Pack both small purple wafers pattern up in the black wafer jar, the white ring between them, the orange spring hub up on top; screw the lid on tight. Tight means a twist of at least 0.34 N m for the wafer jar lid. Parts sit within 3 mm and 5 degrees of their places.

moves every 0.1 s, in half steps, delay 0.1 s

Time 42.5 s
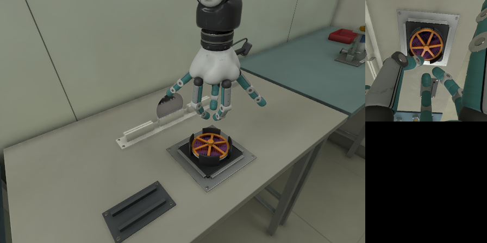C537 R516571354500600500477500403023t500480647i610464632m512516647r489516646l388463630e565429314

Ri503499497
R503498501
B501500500
B508500500
B519500500
B526500500
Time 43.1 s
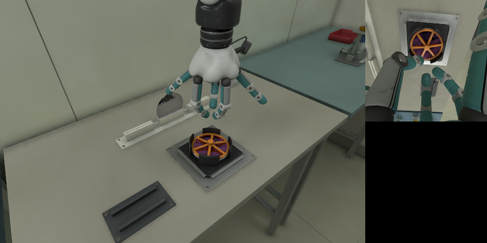C537 R515570355500600500477500403023t500480647i611464631m511516647r489516646l387464629e565429314

B525500500
B515500500
hold
hold
hold
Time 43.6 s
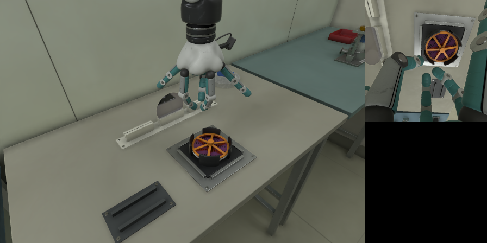C537 R509571364500600500477500403023t500480647i611464631m511516647r489516646l387463629e560428322

R501500502
hold
hold
hold
hold
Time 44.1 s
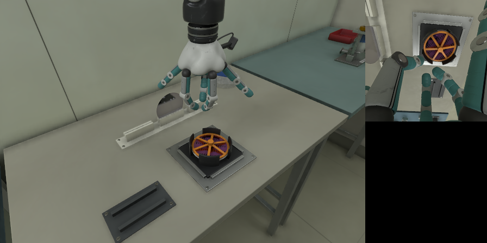C537 R510571363500600500477500403023t500480647i611464631m511516647r489516646l387463629e560429322

R507500512t500498500m501502500r498502500
R512502530500498500500t500494500m504505500r496505500
R522504558500494500500t500491500m506507500r495507500
R532506580500492500500t500489500m507509500r494509500
R536510596500490500500t500489500m507509500r493509500
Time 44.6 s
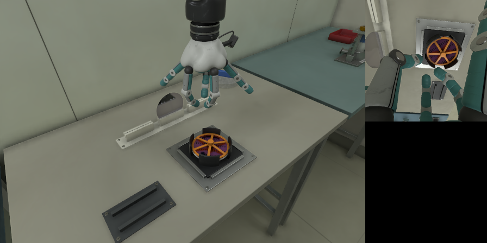C537 R511571367500600500478500402030t500477647i611464631m513519646r487519646l387464629e561430326

R538512604500490500500t500489500m507510500r493510500
R540512608500490500500t500489499m507510500r493510500
R540512608503490501500t500489499m507510500r493510500
R539516606503488501500t500489500m507510500r493510500
R539518606502488499500t500488500m507510500r493510500
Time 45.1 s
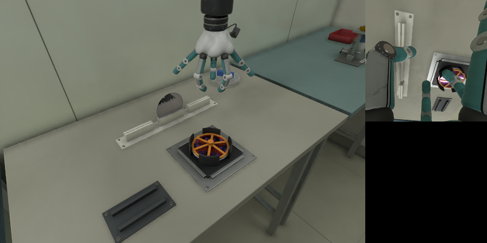C537 R521575397500600499488499401067t500458646i611464631m525534646r476534646l387464629e564439340

R539520606502490499500t500488500m507510500r493510500
R539520606503490501500t500488500m507510500r493510500
R538522604501490502500t500489500m507510500r493510500
R538524604500490500500t500489500m507510500r493509500
R538526604502490499500t500489500m507510500r493509500
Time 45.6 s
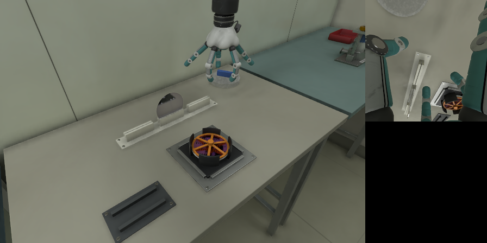C537 R531581426500600500498500400103t500440646i611464630m535548647r466548646l387464629e568454355

R537528603503490501500t500489500m507509500r493509500
R534526597503490501500t500489500m507509500r493510500
R531524588502492499500t500488500m507509500r493510500
R523516563502494499500t500489501m507509500r493510500
R515510540t500488500m507509500r493509500
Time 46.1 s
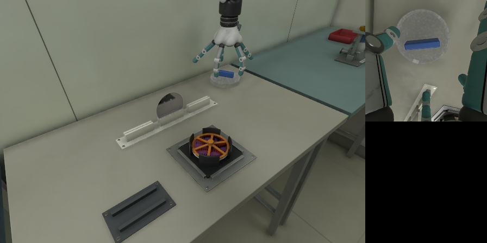C537 R540588453500600499507499400138t500422647i612464630m545562647r455562647l387464629e572478368

R505500518t500494501m505508500r494507500
R502498504t500495500r497504500
hold
hold
hold
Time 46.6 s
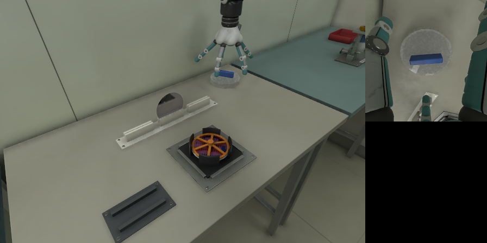C537 R541590458500600500508500400158t500410647i612464630m553573647r447573647l387464629e573486370

hold
hold
R501498497
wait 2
Ri500500499l501500501
Ri494502505l507502506
Ri485505511l517505513
Ri479507513l523508515
Ri483506509l521507512
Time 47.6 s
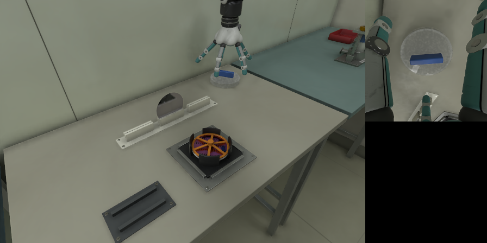C537 R541590458500600500508500400158t500409647i606465635m553573647r447573647l391464632e573486370

Ri491503503
hold
hold
Ri502499498
R503504496t500504500i498501500m498497500r502497500l504501500
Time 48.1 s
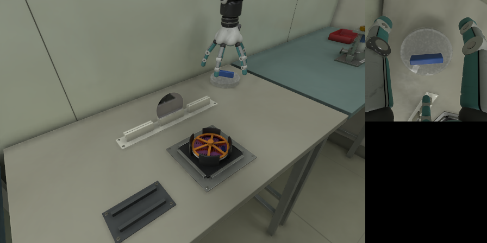C537 R541590458500600500508500400158t500410647i585473647m553573647r447573647l414472647e573486370

R503514496t500507500i494502500m496494500r504494500l507502500
R503526496t500510500i491503500m494492500r506492500l509503500
R503536496t500510499i490503499m494492499r506492499l509503499
R503540496t500508499i491503499m495492499r505493499l509503499
R502538499t500506500i496501500m498497500r502497500l504501500
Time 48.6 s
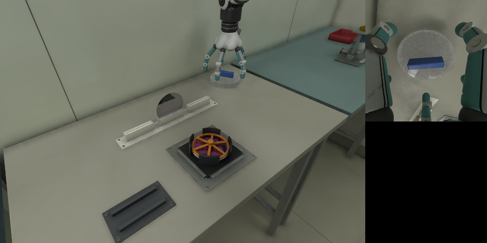C537 R541595458500600500508500400143t500420647i576475647m547564647r453564647l424475647e573490370

R502532499t500505500i496501500m498497500r503496500l504501500
R501528497t500506500i494502500m497496500r504494500l506502500
R501516497t500507500i491503500m495493500r506492500l509503500
R501506497t500508500i490503500m494491500r503495500l510503500
Rt500507500i495502500m497496500r503495500l505502500
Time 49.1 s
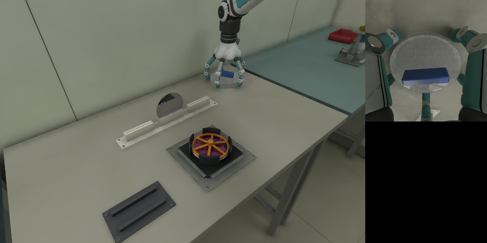C537 R541604458500600500508500400124t500430647i566478646m542557647r459556646l434478646e573497370

Rt500498500i499500500m500500499r501499500l501500500
Rt500505501i484505500m491488500r510486500l516505500
Rt500517499i468510496m481474496r520473496l532510496
Rt500528497i457514491m474465492r526464491l543514491
hold
Rr525466491
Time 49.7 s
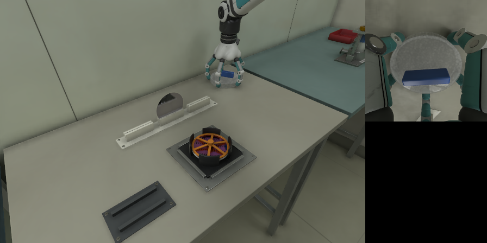C537 R541604458500600500508500400113t500434647i562479646m538552646r462551647l439479647e573497370

Rt500525498i459513492m476468493r524468492l540514492
Rt500523498i462513493m478470494r523470493l537514493
R503492496t500520498i465512494m480473495r521472494l534513494
R503480496t500519499i467511495m481474496r520474495l532512495
R500466487500496500500t500518499i468510495m482475496r519475495l531511495
R494458467500494500500i469510496m483476497r518476496l530511496
R486456444500490500500t500517499
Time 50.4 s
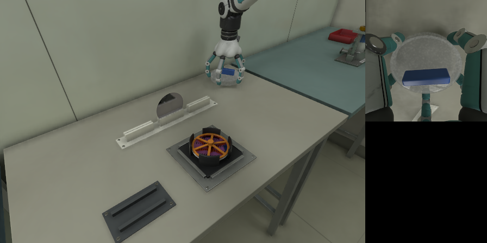C537 R541599456500600500510500401114t500434647i562479646m538552647r462552647l438479647e573492370

R481462419500488500500
R477468403500484500500i470510496m483477497r517476496l529511496
R476470397498484501500
R476472397498484501500
R476474397498484501500l529510496
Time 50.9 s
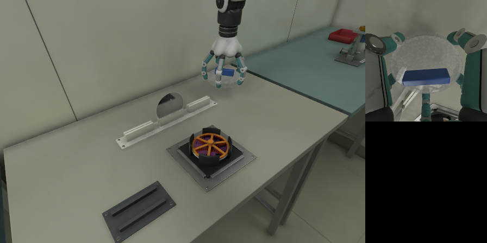C537 R535591433500600501523501403114t500434647i562479646m538552647r462552647l438479647e569465362

R476478397499482498500
R476482397499482498500
R475486395498482501500
R476488397498484501500
R476490397498484501500
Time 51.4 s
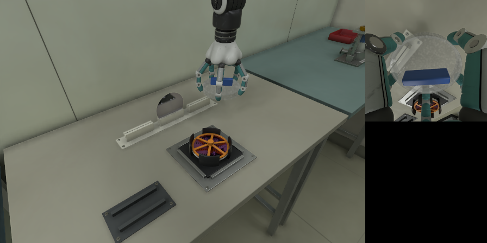C537 R529586406500600501538501408114t500434647i562479646m538552647r462552647l438479647e565447350

R476494397500482500500
R476500397500482500500
R476502397498482501500
R476504397498484501500
R476508397498484501500
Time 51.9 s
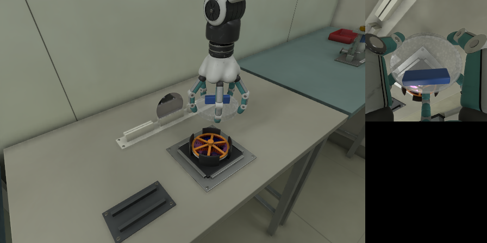C537 R522586378500600501553501415114t500434647i562479646m538552647r462552647l438479647e560438337

R478510400497484499500
R479508411499484498500
R484506429500488500500
R492504452498492501500
R497502474498496501500
